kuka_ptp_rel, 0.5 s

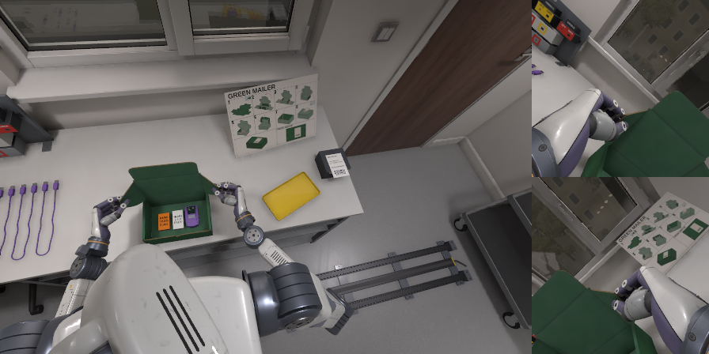R joints -18 32 -26 117 102 19 -2, 459 -122 922, 59 80 -11, 80 -59 10, 0, tips 16 37 123, 22 50 126, 5 48 124, -13 46 121, -28 49 109. L joints -25 24 -6 116 -36 3 136, 463 182 922, 57 -81 -11, -82 -56 -11, 0, tips 16 -41 124, 21 -54 125, 5 -52 125, -13 -48 121, -28 -50 109. Torso joints 745. Base. Camera 81 -109 1793, 40 -20 -89, -22 -97 12

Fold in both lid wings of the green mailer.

R: PTP_REL {A1 -1.88, A2 -3.11, A3 -0.98, A4 -0.02, A5 -8.23, A6 1.52, A7 3.70}
R: SET_middle({middle_x -0.1, middle_y 1.6, middle_z 0.5})
R: SET_ring({ring_x 0.7, ring_y 1.1, ring_z 0.6})
L: PTP_REL {A1 -2.19, A2 -4.75, A3 0.53, A4 1.20, A5 -1.84, A6 0.91, A7 -3.27}
